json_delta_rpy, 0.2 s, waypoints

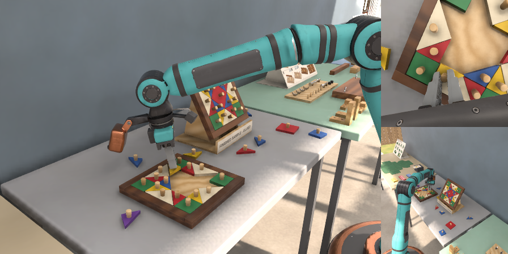R 730 363 47, -18 -11 -98, -52 86 0, 11. Base. Camera 268 1105 526, 44 -81 -39, -88 -48 1

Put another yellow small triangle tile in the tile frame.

{"arm": {"position": {"x": 3.2, "y": -1.4, "z": -8.7}, "grip": 0.00}, "base": {"forward": -0.1, "left": -0.2, "turn_left": 0.0}}
